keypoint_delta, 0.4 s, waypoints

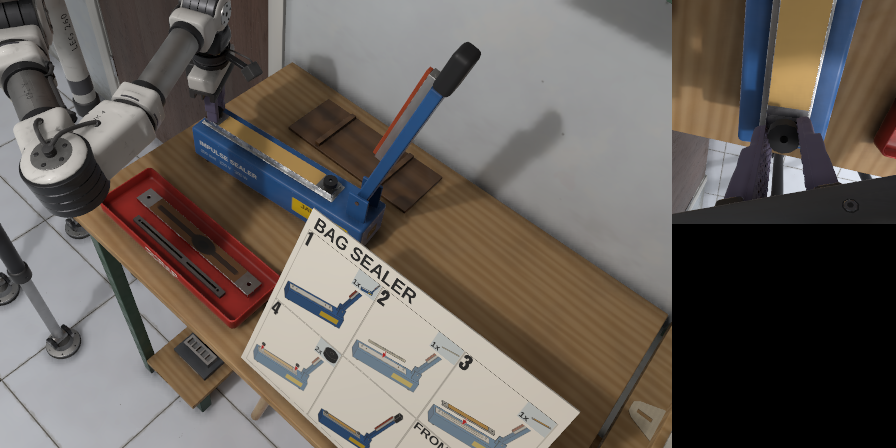R -155 812 847, 0 100 1, -23 1 -97, 23. Base. Camera 1725, 7 81 59, 100 -9 0

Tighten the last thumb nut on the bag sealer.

R500500500509500465491500534 B500500500
